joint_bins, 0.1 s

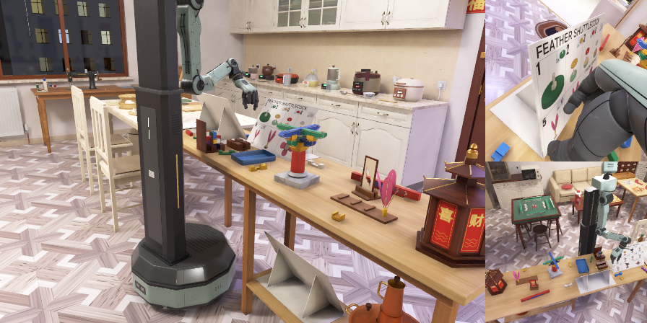R joints -10 -4 114 -40 -108 88, 461 -64 215, 10 -1 -100, 0 -100 1, 29, tips 19 23 149, 20 90 150, 8 52 90, -13 48 80. Torso joints 830. Base. Camera -1098 -1472 556, 70 65 -31, 69 -73 2

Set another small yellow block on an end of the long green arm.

120 137 110 130 124 137 64 128 128 128 128 128 128 128 128 128 128 128 128 128 128 128 128
